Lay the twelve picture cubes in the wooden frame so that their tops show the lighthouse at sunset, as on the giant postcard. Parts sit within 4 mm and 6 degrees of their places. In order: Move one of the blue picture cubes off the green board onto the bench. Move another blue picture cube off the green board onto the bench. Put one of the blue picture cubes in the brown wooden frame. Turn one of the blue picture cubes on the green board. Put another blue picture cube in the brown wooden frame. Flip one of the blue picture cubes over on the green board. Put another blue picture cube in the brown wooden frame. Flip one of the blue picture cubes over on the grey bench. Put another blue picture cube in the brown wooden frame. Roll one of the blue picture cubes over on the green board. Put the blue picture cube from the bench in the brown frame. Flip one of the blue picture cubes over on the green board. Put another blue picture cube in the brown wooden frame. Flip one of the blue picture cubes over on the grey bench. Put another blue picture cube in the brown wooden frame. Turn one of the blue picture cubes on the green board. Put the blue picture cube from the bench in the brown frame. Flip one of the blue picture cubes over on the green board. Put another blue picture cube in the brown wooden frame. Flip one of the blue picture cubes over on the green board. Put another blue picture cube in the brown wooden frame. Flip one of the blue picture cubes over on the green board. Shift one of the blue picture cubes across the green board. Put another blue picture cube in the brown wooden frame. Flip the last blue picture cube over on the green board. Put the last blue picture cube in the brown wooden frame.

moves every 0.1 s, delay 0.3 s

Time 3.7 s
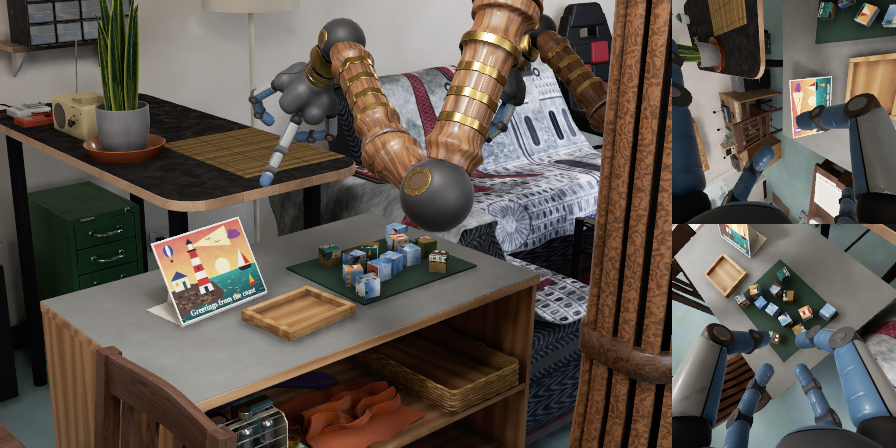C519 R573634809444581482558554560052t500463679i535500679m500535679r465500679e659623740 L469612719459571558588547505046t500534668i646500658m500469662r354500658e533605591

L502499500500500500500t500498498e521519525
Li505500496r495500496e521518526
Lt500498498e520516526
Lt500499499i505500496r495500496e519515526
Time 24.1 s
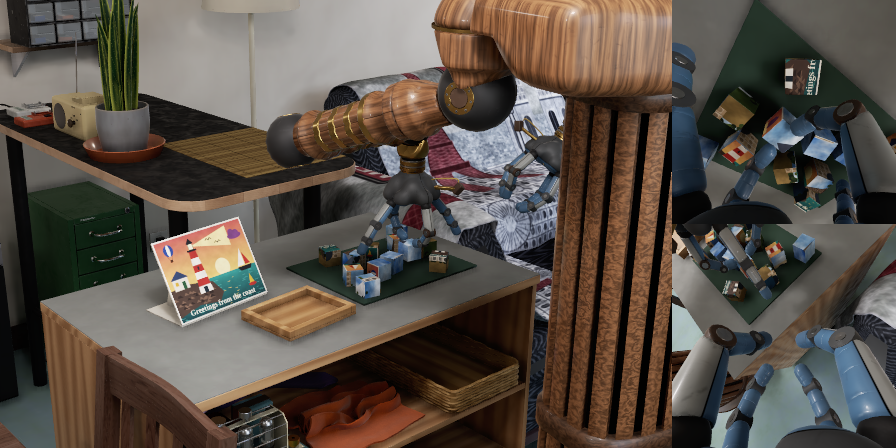C519 R605680822438577485558558557051t500465679i535500679m500535679r465500679e671678744 L539698793500600500551500414033t500525663i635500666m500472663r365500666e474615710

L517505444499498500500i492500504r508500504e490512480
L515516450499498499500e494517481
L512522460i495500503r504500502e498518485
L508525474498499500500i496500502r504500501e501516490
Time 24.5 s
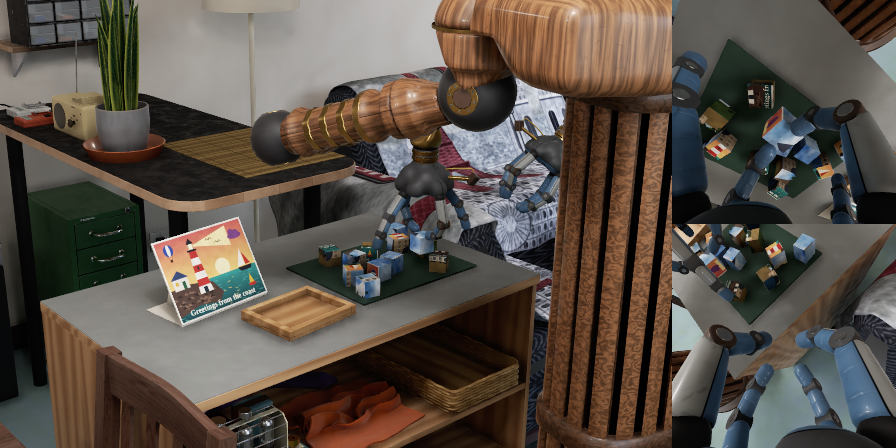C519 R605679821438577485558558557051t500465679i535500679m500535679r465500679e671678744 L546687772500600501553501415033t500525663i624500672m500472663r376500673e468613703

L505524485t500496497i498500501m500507496r502500501e503514494
L502519493t500499499i501500499m500502499r499500500e502510496
L501514497500500500500t500501500i503500499m500499500r497500499
L500507499t500502500m500498500
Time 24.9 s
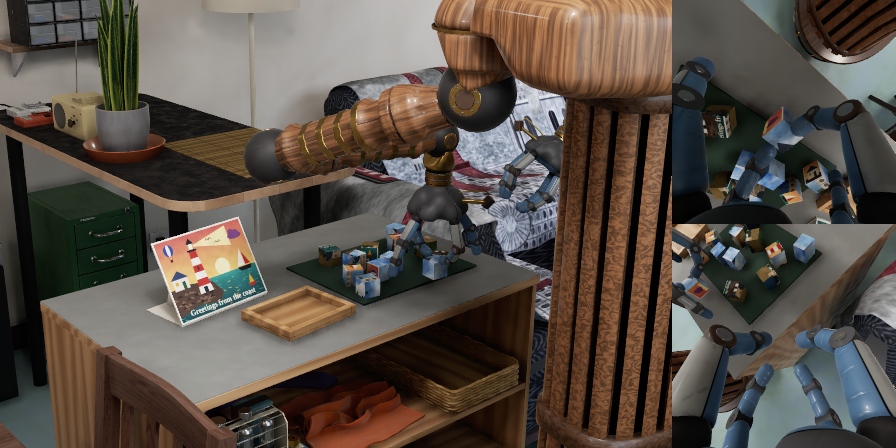C519 R605679821438577486558558557051t500465679i535500679m500535679r465500679e671678744 L551696755500600500555500417033t500525663i618500676m500472663r382500676e466620696

Lt500502500m500497500
Lt500504501m500497500
L500499499t500508501i504500497m500495501r495500497
L500493499t500508501i515500491m500498500r484500491
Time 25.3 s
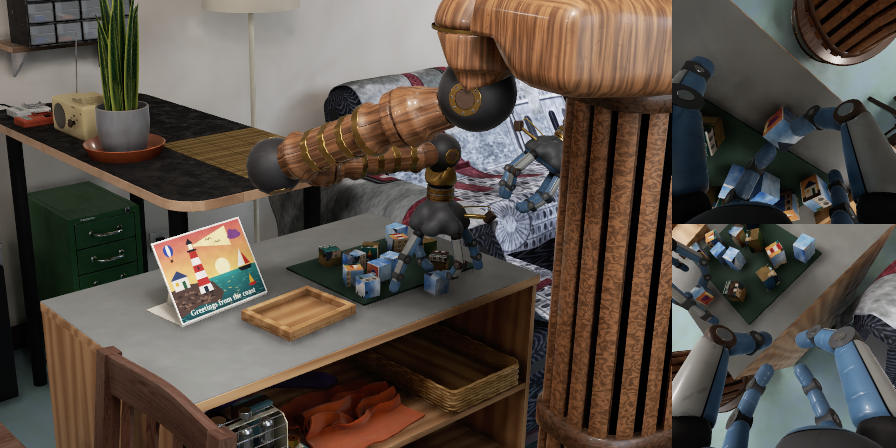C519 R605679821438577486558558557051t500465679i535500679m500535679r465500679e671678744 L552703754500600500555500417034t500525662i620500675m500472663r381500676e467623695

L499486499500501499500t500507501i517500490r483500490
L498479501501505498500t500501500i515500491r484500489
L496475503501512496500i512500491r487500490
L492478507503522493500i509500493e484481489
